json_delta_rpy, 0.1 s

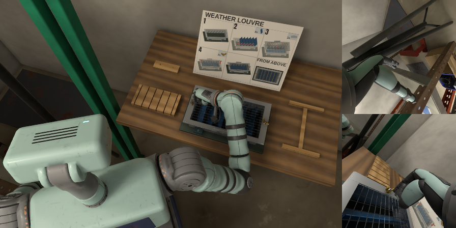R 360 -400 968, 27 18 -94, 79 51 33, 0, tips 18 37 68, 14 41 104, 5 37 63. L 341 206 738, -46 74 -49, -87 -27 40, 81, tips 13 10 103, 18 -89 104, 3 -90 105. Base. Camera -167 -179 1968, 44 -9 -89, -28 -96 -5

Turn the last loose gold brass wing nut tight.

{"right": {"position": {"x": 0.1, "y": 0.0, "z": -5.3}}}
